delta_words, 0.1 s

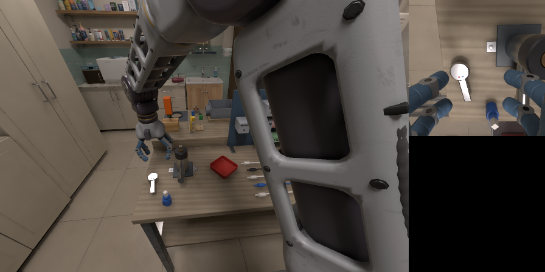R -184 355 400, 0 100 0, 99 0 11, 62, tips 18 -39 147, 18 39 147, -18 39 146, -18 -39 147. Camera 493, 0 56 83, 100 0 0

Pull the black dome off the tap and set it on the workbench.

R right 26 up 36 away 14 tipaway 0 open 1t500500500i500500500m500501500r500500500
